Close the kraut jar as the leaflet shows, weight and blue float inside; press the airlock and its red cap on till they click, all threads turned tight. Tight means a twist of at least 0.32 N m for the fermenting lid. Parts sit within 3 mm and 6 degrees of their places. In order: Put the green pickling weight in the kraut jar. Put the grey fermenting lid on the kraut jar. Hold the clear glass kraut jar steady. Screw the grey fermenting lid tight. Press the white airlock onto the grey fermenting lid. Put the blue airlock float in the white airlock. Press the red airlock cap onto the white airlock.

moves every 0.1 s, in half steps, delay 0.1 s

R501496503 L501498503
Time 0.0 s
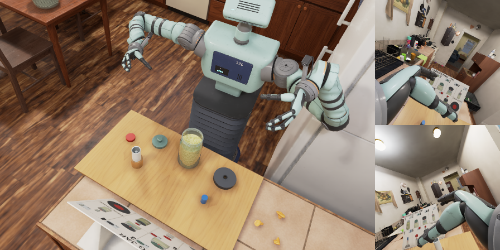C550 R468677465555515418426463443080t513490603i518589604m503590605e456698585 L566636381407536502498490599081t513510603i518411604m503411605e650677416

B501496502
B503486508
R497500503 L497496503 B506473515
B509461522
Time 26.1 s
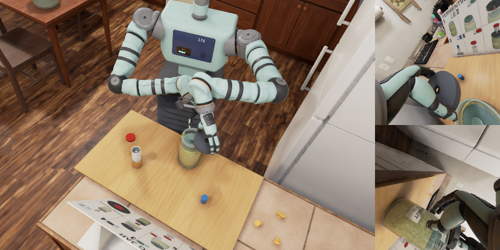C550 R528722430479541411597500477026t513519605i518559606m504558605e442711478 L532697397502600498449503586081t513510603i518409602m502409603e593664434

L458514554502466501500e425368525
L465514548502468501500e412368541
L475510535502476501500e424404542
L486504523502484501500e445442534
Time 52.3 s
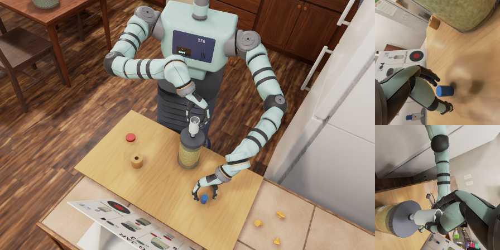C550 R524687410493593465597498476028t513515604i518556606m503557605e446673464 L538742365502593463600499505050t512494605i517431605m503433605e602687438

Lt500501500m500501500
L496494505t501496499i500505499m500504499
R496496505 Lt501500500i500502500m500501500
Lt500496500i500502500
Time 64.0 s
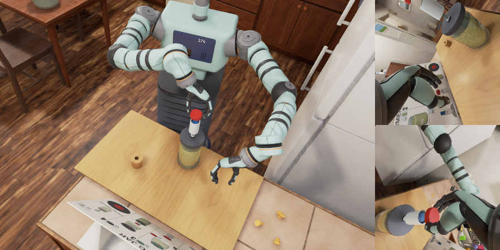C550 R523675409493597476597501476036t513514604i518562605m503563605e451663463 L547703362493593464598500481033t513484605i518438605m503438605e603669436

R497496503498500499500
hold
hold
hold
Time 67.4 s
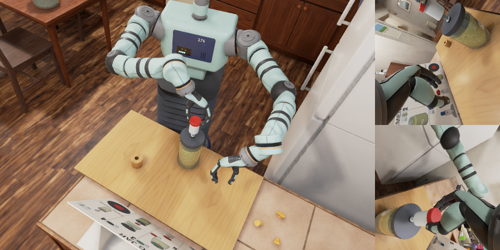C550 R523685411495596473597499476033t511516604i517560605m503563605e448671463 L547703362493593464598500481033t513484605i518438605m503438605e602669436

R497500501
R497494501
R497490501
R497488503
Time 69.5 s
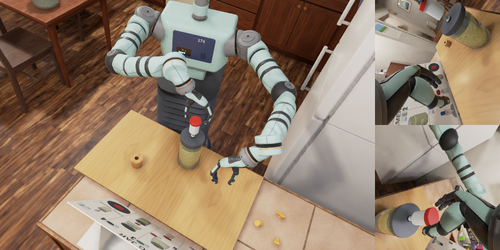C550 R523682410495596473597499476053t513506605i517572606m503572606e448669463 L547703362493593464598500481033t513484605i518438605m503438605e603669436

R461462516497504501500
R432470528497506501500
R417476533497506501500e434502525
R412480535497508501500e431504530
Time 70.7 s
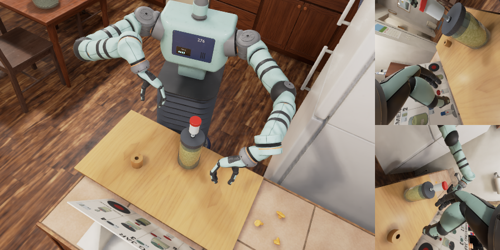C550 R483680424489594469594499465052t513507605i517572606m503572606e414672482 L547703362493593464598500481033t513484605i518438605m503438605e603669436

R501498503
hold
hold
hold
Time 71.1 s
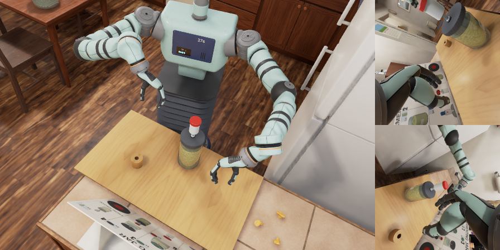C550 R483680424488594469593500465052t513507605i517572606m503572606e414672482 L547703362493593464598500481033t513484605i518438605m503438605e603669436

hold
hold
hold
hold
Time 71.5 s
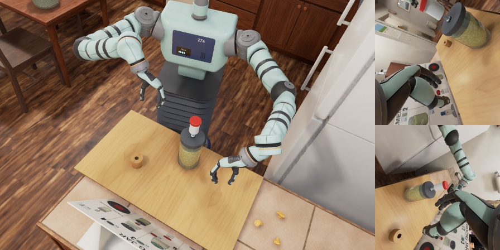C550 R483680424488594469593500465052t513507605i517572606m503572606e414672482 L547703362493593464598500481033t513484605i518438605m503438605e603669436

hold
hold
hold
hold
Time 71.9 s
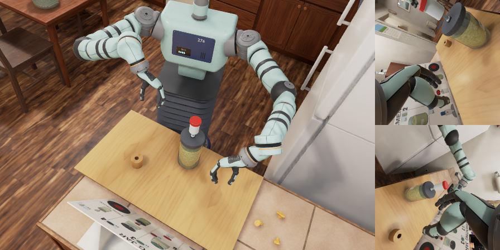C550 R483680424488594469593500465052t513507605i517572606m503572606e414672482 L547703362493593464598500481033t513484605i518438605m503438605e603669436

done
